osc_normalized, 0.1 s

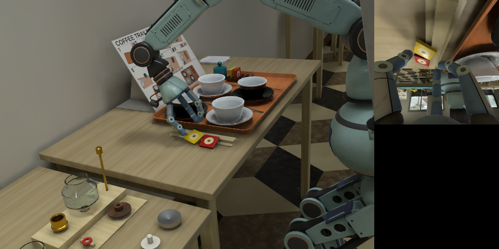R 403 209 821, -56 -7 -83, -32 -90 29, 40, tips 0 -61 147, 11 6 146, -10 6 147. Base. Camera -157 1152 1305, 49 -77 -41, -87 -49 -11

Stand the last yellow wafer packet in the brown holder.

[-0.003, 0.004, -0.043, 0.000, 0.000, 0.000, 0.43, 0.000, 0.000, 0.000, 0.000, 0.000, 0.000, 0.000, 0.000, 0.000, 0.000, 0.000, 0.000]
